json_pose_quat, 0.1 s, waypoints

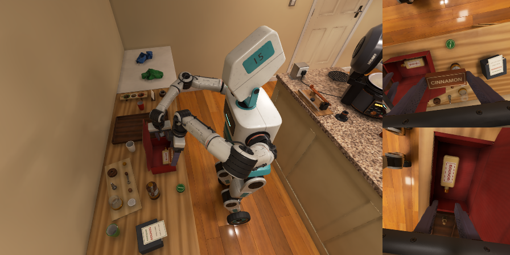R 530 -107 168, 2 -23 -97, 100 6 0, 42. L 457 139 316, 26 1 -97, -1 100 1, 98. Base. Camera 399 682 1090, -5 -68 -73, -99 11 -3
{"right": {"position": [0.530, -0.107, 0.168], "rotation": [0.084, 0.682, 0.723, -0.078], "gripper": 0.042}, "left": {"position": [0.457, 0.139, 0.316], "rotation": [0.131, -0.006, 0.991, 0.003], "gripper": 0.098}, "base": [0.000, 0.000, 0.000]}

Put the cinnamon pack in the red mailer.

{"right": {"position": [0.540, -0.201, 0.212], "rotation": [0.026, 0.685, 0.727, -0.024], "gripper": 0.033}, "left": {"position": [0.496, 0.056, 0.254], "rotation": [0.132, 0.007, 0.991, 0.001], "gripper": 0.095}, "base": [0.000, 0.000, -0.001]}
